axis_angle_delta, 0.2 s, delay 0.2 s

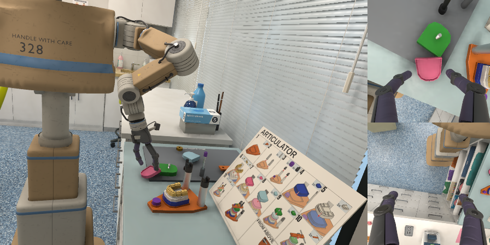R 285 -197 424, 0 0 -100, 0 100 0, 126, tips 0 -74 146, 0 74 147. L 250 334 48, 8 31 -95, 89 41 21, 72, tips 0 45 146, 0 -44 146. Base. Camera 1106 102 509, -88 36 -30, 33 93 15

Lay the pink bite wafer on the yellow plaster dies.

right position: 0.0 0.0 0.0; rotation: -0.61 0.79 0.00 0.1
left position: 0.2 0.6 -1.6; rotation: 0.93 0.23 0.28 2.0; gripper: 7.3; thumb: 0.0 0.0 0.0; index: 0.0 0.0 0.0
base: 0.0 0.0 0.0
